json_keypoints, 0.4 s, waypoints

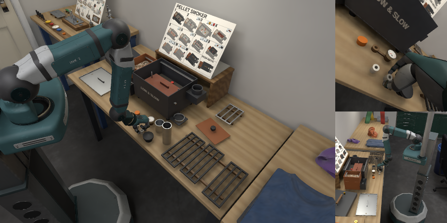R 439 117 761, 0 0 -100, 97 25 0, 12, tips 15 28 124, 16 66 125, 6 44 74. Base. Camera 306 -643 1658, 24 67 -70, 94 -34 1
{"arm": {"points": [438.9, 116.5, 881.1, 423.4, 112.7, 761.1, 454.1, 120.8, 761.1], "thumb": [15.3, 28.2, 124.2], "index": [15.7, 66.2, 125.2], "middle": [6.3, 43.6, 74.2]}, "base": [0.0, 0.0, 0.000]}

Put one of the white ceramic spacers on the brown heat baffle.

{"arm": {"points": [439.0, 116.1, 881.1, 427.5, 113.7, 761.1, 450.0, 119.6, 761.1], "thumb": [15.3, 33.5, 124.3], "index": [15.7, 61.2, 125.2], "middle": [6.3, 43.9, 74.3]}}
